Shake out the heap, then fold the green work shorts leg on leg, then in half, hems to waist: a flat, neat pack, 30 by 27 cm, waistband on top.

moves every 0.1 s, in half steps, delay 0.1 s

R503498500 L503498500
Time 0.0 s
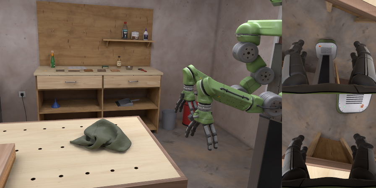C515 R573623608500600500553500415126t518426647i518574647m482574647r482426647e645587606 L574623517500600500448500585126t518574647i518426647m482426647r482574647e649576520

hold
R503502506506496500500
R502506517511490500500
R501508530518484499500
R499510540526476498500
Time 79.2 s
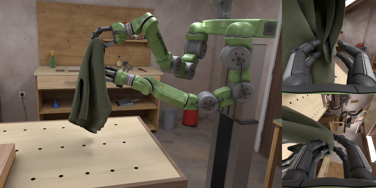C515 R448517548407534515467406506000t518498646i518514649m482512648r482495646e542546585 L449555560403479515516500599044t518530647i518470646m482470647r482530646e585585548

hold
hold
hold
hold
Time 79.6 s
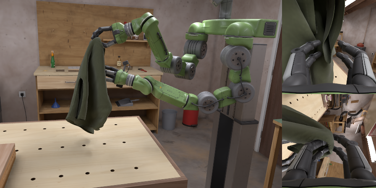C515 R448517548407534515467406506000t518498646i518514649m482512648r482495646e542546585 L449555560403479515516500599044t518530647i518470646m482470647r482530646e585585548

hold
hold
hold
hold
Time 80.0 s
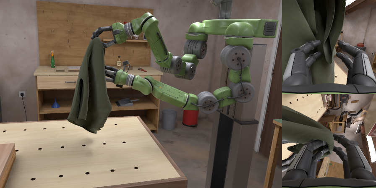C515 R448517548407534515467406506000t518498646i518514649m482512648r482495646e542546585 L449555560403479515516500599044t518530647i518470646m482470647r482530646e585585548

hold
hold
hold
hold
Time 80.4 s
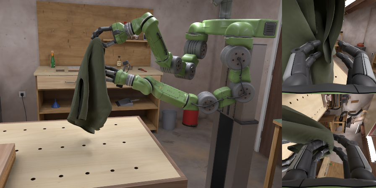C515 R448517548407534515467406506000t518498646i518514649m482512648r482495646e542546585 L449555560403479515516500599044t518530647i518470646m482470647r482530646e585585548

hold
hold
hold
hold
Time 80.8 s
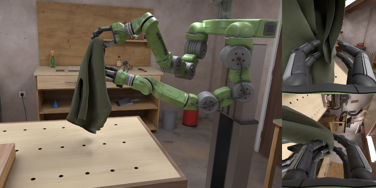C515 R448517548407534515467406506000t518498646i518514649m482512648r482495646e542546585 L449555560403479515516500599044t518530647i518470646m482470647r482530646e585585548

hold
hold
hold
hold
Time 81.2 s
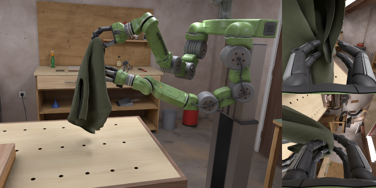C515 R448517548407534515467406506000t518498646i518514649m482512648r482495646e542546585 L449555560403479515516500599044t518530647i518470646m482470647r482530646e585585548

hold
hold
hold
hold
hold
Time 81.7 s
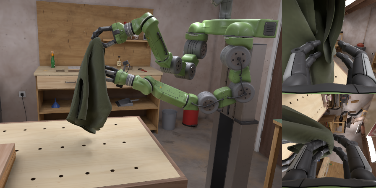C515 R448517548407534515467406506000t518498646i518514649m482512648r482495646e542546585 L449555560403479515516500599044t518530647i518470646m482470647r482530646e585585548

hold
Lt500497500i500502500m500502500r500498500
Lt500494500i500505500m500505500r500495500
hold
Lt500494500i500505500m500505500r500495500
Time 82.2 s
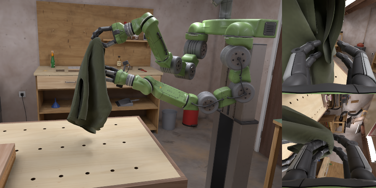C515 R448517548407534515467406506000t518498646i518514649m482512648r482495646e542546585 L449555560403479515516500599039t518527647i518472646m482472646r482528646e585585548

Lt500494500i500505500m500505500r500495500
Lt500494500i500505500m500505500r500495500
Lt500494500i500505500m500505500r500495500
Lt500494500i500505500m500505500r500495500
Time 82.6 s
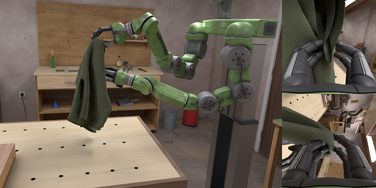C515 R448517548407534515467406506000t518498646i518514649m482512648r482495646e542546585 L449555560403479515516500599026t518520647i518478646m482478646r482522646e585585548

Lt500494500i500505500m500505500r500495500
Lt500494500i500505500m500505500r500495500
Lt500494500i500505500m500505500r500495500
Lt500494500i500505500m500505500r500495500
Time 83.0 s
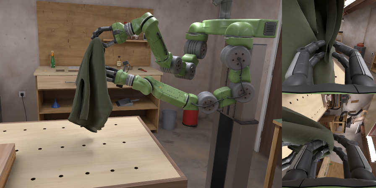C515 R448517548407534515467406506000t518498646i518514649m482512648r482495646e542546585 L449555560403479515516500599012t518512647i518484646m482484647r482516646e585585548

Lt500494500i500505500m500505500r500495500
Lt500494500i500505500m500505500r500495500
Lt500494500i500505500m500505500r500495500
Lt500494499i500506499m500505500r500495500
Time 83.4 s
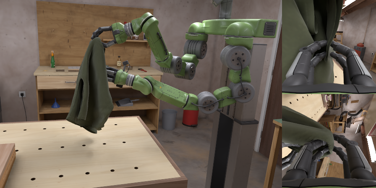C515 R448517548407534515467406506000t518498646i518514649m482512648r482495646e542546585 L449555560403479515516500599002t518506647i518488647m482489647r482511647e585585548

Li500508499m500505500r500494500
Lt500497498i500504498m500506499r500493499
Lm500508499r500492499
Li500503498m500506498r500496498
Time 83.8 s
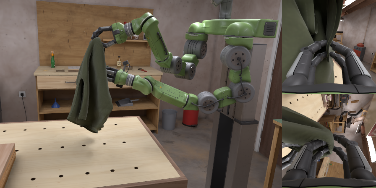C515 R448517548407534515467406506000t518498646i518514649m482512648r482495646e542546585 L449555560403479515516500599001t518505648i518488648m482491648r482509648e585585548

Lt500485492i500522490m500520489r500479489
Lt500473484i500539477m500537475r500462474
Lt500464473i500549461m500548459r500451458
Lr500452459
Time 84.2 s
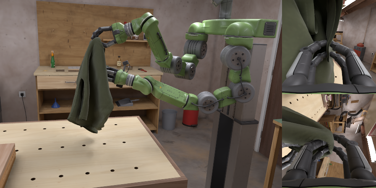C515 R448517548407534515467406506000t518498646i518514649m482512648r482495646e542546585 L449555560403479515516500599000t518504647i518488647m482492648r482508648e585585548

Lm500547460
Lt500465474i500549462
hold
hold
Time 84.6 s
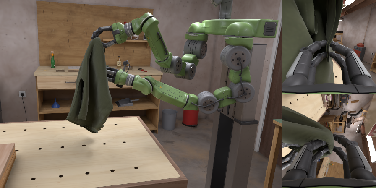C515 R448517548407534515467406506000t518498646i518514649m482512648r482495646e542546585 L449555560403479515516500599000t519504647i518488647m482492648r482508648e585585548

hold
hold
hold
hold
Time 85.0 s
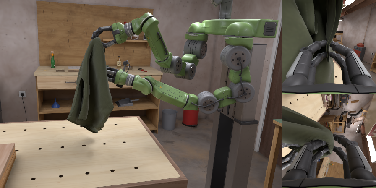C515 R448517548407534515467406506000t518498646i518514649m482512648r482495646e542546585 L449555560403479515516500599000t519504647i518488647m482492648r482508648e585585548

hold
hold
hold
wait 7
R497498508500498500500 L508496500494500500500
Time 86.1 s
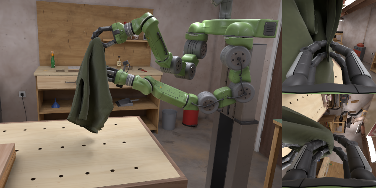C515 R448517548407534515467406506000t518498646i518514649m482512648r482495646e542546585 L449555560403479515516500599000t519504647i518488647m482492648r482508648e585585548

R490498512500496500500 L513492499489498500500
R484498518499492501500 L518488499483498500500
R481498524499490501500 L521488499479498498500
R481500526500490503500 L523486498475496497500
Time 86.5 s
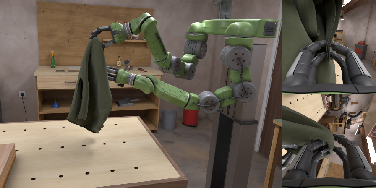C515 R446517550407534512467406504000t518498646i518514649m482512648r482495646e541547587 L451554559403481516515507599000t519504647i518488647m482492647r482508648e587585547

R480500528500490503500 L523484498473496498500
R480502528499488501500 L523482498473496498500e516480499
R482498528499488501500 L520484498473496498500e513480499
R482500528500490503500 L517482498473496498500e507486499
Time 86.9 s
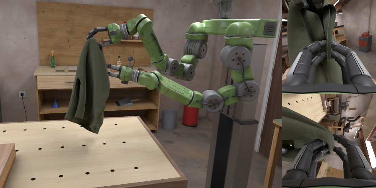C515 R441517555406533504467406502000t518498646i518514649m482512648r482495646e539550593 L455551558402486516513526596000t519504647i518488647m482492647r482508648e591582547

R484502526500490503500 L514484498475496497500e501494499
R485498528499488501500 L509480497475498497500
R485502528499488501500 L506482497473500498500r500452460
R485500528500488503500 L506480497473500498500
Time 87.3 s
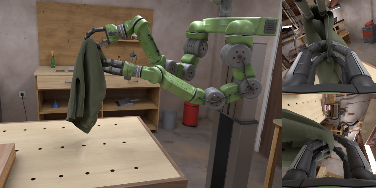C515 R437518560405532496468405499000t518498646i518514649m482511648r482495646e537553598 L458548557402492516511544589000t519504647i518488647m482492647r482508648e592580547

R485500528500488503500 L506480497473500498500
R489500529500488503500e494506517 L507478499473502498500e483502497
R491498531500488503500e497506517 L509478497473502498500e482502498
R491500531500488503500 L507478496473502498500
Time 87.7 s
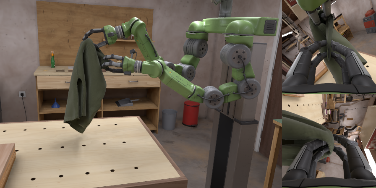C515 R434519565406531488469405497000t518498646i518514649m482511648r482494646e535556604 L458543557402497518513560579000t519504647i518489647m482492647r482508648e590578546

R492498532500488503500i500448459 L507476496473502498500
R492500535500488503500 L509478495473502498500
R492498538501488504500 L509476495473500498500
R493500539501488504500 L510476493473500498500
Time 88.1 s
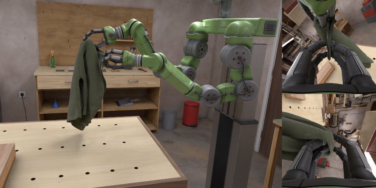C515 R433520570407530480470405495000t518498646i518514649m482511648r482494646e535559610 L458539556402503519515574565000t519504647i518489647m482492647r482508648e586576546

R493502539501488504500 L510472493473502498500m500547461
R495502541504488504500 L510472490473502498500
R496502542504488504500 L512470489473502498500i500548461
R497504544504488504500 L510470488475502499500
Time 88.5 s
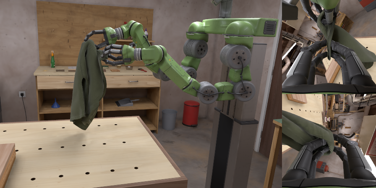C515 R433521575409529472472404494000t518498646i518514649m482511648r482494646e535561616 L457534556402510518518586549000t519504647i518490648m482492647r482508648e582572546

R497506547504488504500 L510468488475502499500
R496506545504490504500 L512466486476502501500
R496508542504492504500 L512468486479500501500
R495508538507494504500 L512474483484500501500
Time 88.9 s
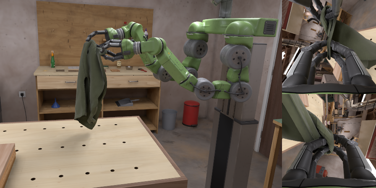C515 R435521581411528463473404493000t518498646i518514649m482512648r482494646e536564623 L456529556403516517520593529000t520505648i518490648m482492647r482508648e577567546

R493508534507496504500 L513478482489500500500
L515482481
hold
hold
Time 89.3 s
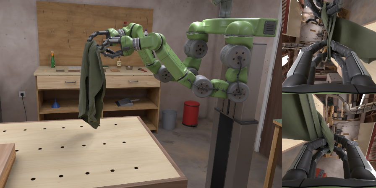C515 R436522583413527459474404492000t518498646i518514649m482512648r482494646e536565625 L456527556403519516522595522000t520505648i518490648m482492647r482508648e575565547

hold
hold
L517488483
hold
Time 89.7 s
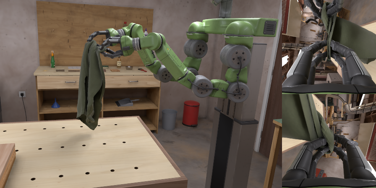C515 R436522583413527459474404492000t518498646i518514649m482512648r482494646e536565625 L456527556403519516522595522000t520505648i518490648m482492647r482508648e575565547

hold
hold
hold
hold
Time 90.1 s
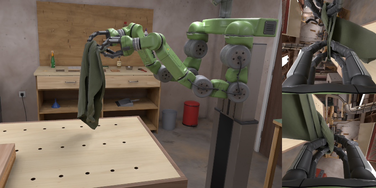C515 R436522583413527459474404492000t518498646i518514649m482512648r482494646e536565625 L456527556403519516522595522000t520505648i518490648m482492647r482508648e575565547

hold
hold
R488508522i500448460r500544463
Rt500521485i500459473m500461473r500533476
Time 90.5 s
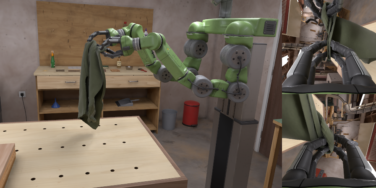C515 R436522583413527459474404492000t518498646i518514649m482512648r482494646e536565625 L456527556403519516522595522000t520505648i518490648m482492647r482508648e575565547

Rt500493498i500490492m500492492r500502495
Rt500471501i500517498m500520498r500474500
Rt500467501i500525499m500526499r500469501
Rt500468501i500528501m500527501r500469501
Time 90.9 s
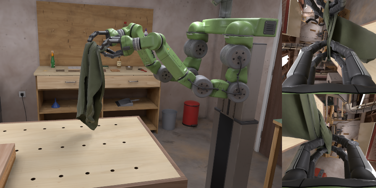C515 R435522585412527460474404491009t518488645i518513645m482513645r482488645e536565625 L456526555403518515522595522000t520504648i518490648m482492647r482508648e576565546

Rt500485499i500513500m500513500r500485500
Rt500498500i500503500m500503500r500497500
Rt500504500
Rt500505500r500503500
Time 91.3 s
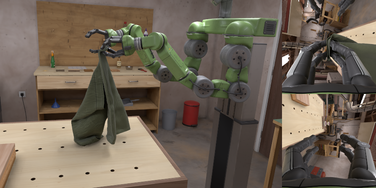C515 R434523586412527461475404490062t518459646i518537646m482537646r482461646e536566626 L457526554403518515521595523000t520504647i518490647m482492647r482508648e577565546

hold
Rt500501500r500501500
hold
hold
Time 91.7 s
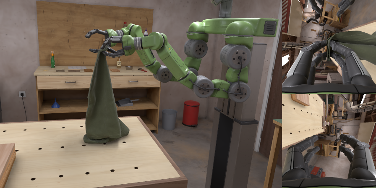C515 R434523586412527461475404489056t518464646i518536647m482536647r482464646e536566625 L457525554403518515521595523000t520504647i518490647m482492647r482508648e577565546

hold
hold
hold
hold
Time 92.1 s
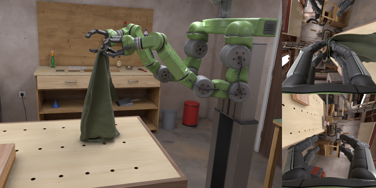C515 R434523586412527461475404489057t518464646i518536647m482536647r482464646e536566625 L457525554403518515521595523000t520504647i518490647m482492647r482508648e577565546

hold
hold
R504498502
R514500517496498498500
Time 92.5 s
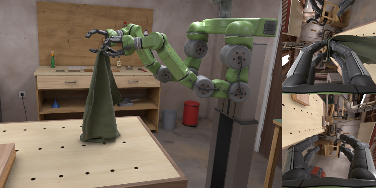C515 R434523586412527461475404489057t518464646i518536647m482536647r482464646e536566625 L457525554403518515521595523000t520504647i518490647m482492647r482508648e577565546

R525504535492496497500
R533508549487496498500
R538512555482494498500
R536514549479496495500
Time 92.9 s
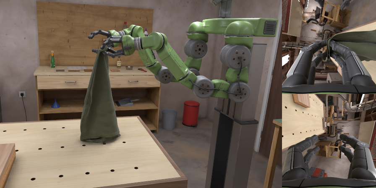C515 R438524592413526458474404494057t518464646i518536647m482536647r482464646e539569630 L457526554403518515521595523000t520504647i518490647m482492647r482508648e577565546

R530516538475498491500
R523520527473500489500
R521522525473500489500 L503498497
R521522522473500489500 L503492494499500501500
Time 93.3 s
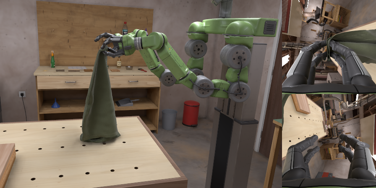C515 R444528601415522452469406511057t518464646i518536647m482536647r482464646e545574637 L457525554403518515521595523000t520504647i518490647m482492647r482508648e576565546

R521522522472500488500 L503482492497498500500e487494495
R519522520472500488500 L505474487494498500500
R517526517473500489500 L505470485493498498500
R515526513473500489500 L502466482493496498500
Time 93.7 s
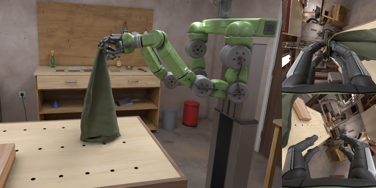C515 R448533606417520448461413530057t518464646i518536647m482536647r482464646e551579640 L457523552403518514521596521000t520504647i518490647m482492647r482508648e575564545

R515528513473500489500 L503464480493496498500
R515526513473500489500 L505464479493496498500
R515528513473500489500 L505462479492496500500
R515530510473500489500 L503462480492496500500
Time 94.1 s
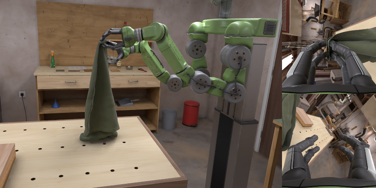C515 R450539609418515444454424547056t518464646i518536647m482536647r482464646e557583642 L457516548403521511522596516000t520504647i518490647m482492647r482508648e572559544

R515530510473500489500 L503464480492496497500
R517528509472500488500 L503464480492496497500
R517528509473500487500 L503462480492496500500
R517532509475500485500 L503462480492496500500
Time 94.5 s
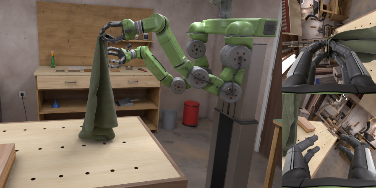C515 R454546611419511442447442562056t518464646i518536647m482536647r482464646e566588643 L457507543403523506523597510000t520504647i518490647m482492647r482508648e567551543

R518532508475498485500 L503464480493496498500
R520532506475498485500 L503464480493496498500
R518534505475498485500 L503464480493496498500
R518536502475498485500 L505466482493496498500
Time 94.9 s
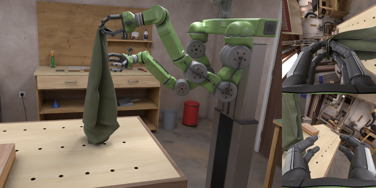C515 R457553613421509440442459570056t518464646i518536647m482536647r482464646e570590643 L457501539403524502524597505000t520504647i518490647m482492647r482508648e565547542

R518538502476498487500 L505470485493496498500
R520538500475498485500 L505476487494498500500
R520538500475496485500 L504482490496498501500
R518534499478496488500 L503490494
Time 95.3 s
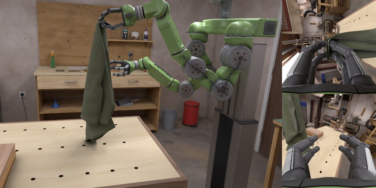C515 R460561613423506437437480575056t518464646i518536647m482536647r482464646e577592643 L457495536403526499526597501000t520504647i518490647m482492647r482508648e563541541

R516530499480498488500 Le453522495
R513526499485500490500 L504496499500500500500
R510518499489500494500
R507510499494498497500 Le453524495
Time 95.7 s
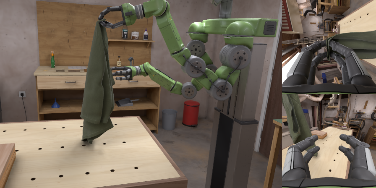C515 R463568613424504435435497576056t518464646i518536647m482536647r482464646e582594642 L457494535403526498526597500000t520504647i518490647m482492647r482508648e562540541

hold
R503498500500500500500
hold
hold
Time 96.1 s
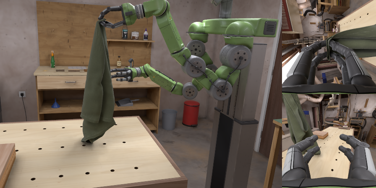C515 R464569613424503435435500576056t518464646i518536647m482536647r482464646e583594642 L457494535403526498526597500000t520504647i518490647m482492647r482508648e562540541

hold
R504498499
R506498497 L504498499
hold
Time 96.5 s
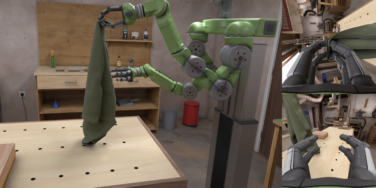C515 R464569613424503435435500576056t518464646i518536647m482536647r482464646e583594642 L457494535403526498526597500000t520504647i518490647m482492647r482508648e562540541

hold
hold
hold
hold
